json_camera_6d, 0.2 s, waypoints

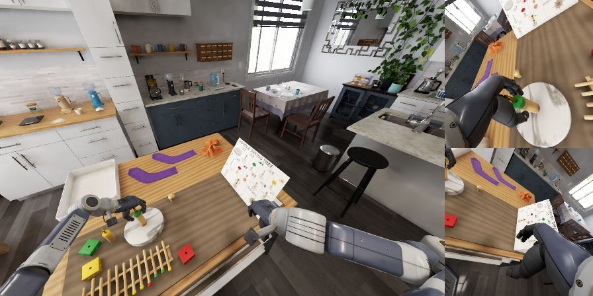R 122 262 506, 0 80 61, -26 -58 77, 70, tips 15 5 125, 24 90 126, 6 89 125, -10 40 66, -22 39 60. L -414 324 722, -1 80 61, -57 49 -66, 37, tips 16 -21 124, 24 -73 126, 7 -73 125, -10 -41 59, -21 -39 54. Base. Head 0 37. Camera 1707, 0 -80 -61
{"right": {"position": [0.122, 0.262, 0.506], "rotation": [-0.965, 0.158, -0.207, -0.260, -0.585, 0.768], "gripper": 0.070, "thumb": [0.015, 0.005, 0.125], "index": [0.024, 0.090, 0.126], "middle": [0.006, 0.089, 0.125], "ring": [-0.010, 0.040, 0.066], "little": [-0.022, 0.039, 0.060]}, "left": {"position": [-0.414, 0.324, 0.722], "rotation": [0.822, 0.350, -0.450, -0.570, 0.494, -0.657], "gripper": 0.037, "thumb": [0.016, -0.021, 0.124], "index": [0.024, -0.073, 0.126], "middle": [0.007, -0.073, 0.125], "ring": [-0.010, -0.041, 0.059], "little": [-0.021, -0.039, 0.054]}, "base": [0.000, 0.000, 0.000], "head": [0.001, 0.650]}

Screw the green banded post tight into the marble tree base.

{"right": {"position": [0.122, 0.261, 0.507], "rotation": [-0.967, 0.155, -0.204, -0.256, -0.587, 0.768], "gripper": 0.070, "thumb": [0.015, 0.005, 0.125], "index": [0.024, 0.090, 0.125], "middle": [0.006, 0.088, 0.125], "ring": [-0.010, 0.040, 0.066], "little": [-0.021, 0.039, 0.060]}, "left": {"position": [-0.412, 0.323, 0.724], "rotation": [0.998, -0.039, 0.053, 0.066, 0.601, -0.796], "gripper": 0.038, "thumb": [0.017, -0.021, 0.124], "index": [0.024, -0.073, 0.126], "middle": [0.007, -0.072, 0.125], "ring": [-0.010, -0.041, 0.065], "little": [-0.021, -0.039, 0.058]}, "base": [0.000, 0.000, -0.001], "head": [0.002, 0.650]}
